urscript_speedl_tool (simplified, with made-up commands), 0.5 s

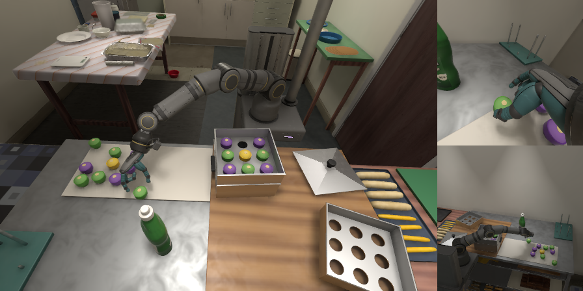R -250 596 367, 26 87 -41, -85 0 -53, 38, tips 13 5 104, 13 74 105, 5 36 62. Base. Camera 1554, 3 73 68, 100 -4 0

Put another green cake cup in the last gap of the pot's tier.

speedl(in_tool([-0.007, 0.001, 0.013, -0.01, 0.02, 0.03]), a=5)
rq_move(136)
set_thumb([0.000, 0.000, 0.000])
set_index([0.000, 0.000, 0.000])
set_middle([0.000, 0.000, 0.000])
set_base([0.000, 0.000, 0.000])
